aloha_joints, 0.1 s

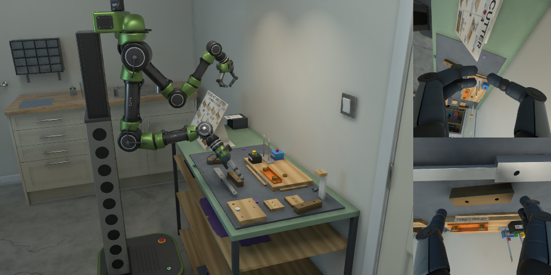R joints 14 -16 116 -33 -64 -93, 468 -349 65, 50 4 -87, -9 100 -1, 126, tips 0 -75 145, 12 73 146, -12 74 146. L joints -10 33 114 -11 -108 -160, 604 134 358, 3 -12 -99, 97 26 0, 15, tips 0 16 130, 12 -15 131, -12 -16 130. Torso joints 705. Base. Camera -39 -1781 778, 24 91 -34, 96 -27 -3
[-0.176, 0.577, 1.993, -0.201, -1.879, -2.788, 0.12, 0.000, 0.016, 0.130, 0.012, -0.015, 0.131, -0.012, -0.016, 0.130, 0.240, -0.279, 2.027, -0.580, -1.109, -1.615, 1.00, 0.000, -0.075, 0.145, 0.012, 0.073, 0.146, -0.012, 0.074, 0.146, 0.705, 0.000, 0.000, 0.000]

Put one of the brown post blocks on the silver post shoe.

[-0.175, 0.577, 1.994, -0.201, -1.879, -2.788, 0.12, 0.000, 0.016, 0.130, 0.012, -0.016, 0.130, -0.012, -0.016, 0.130, 0.245, -0.282, 1.964, -0.588, -1.051, -1.578, 1.00, 0.000, -0.074, 0.145, 0.012, 0.073, 0.147, -0.012, 0.073, 0.147, 0.705, 0.000, 0.000, 0.000]
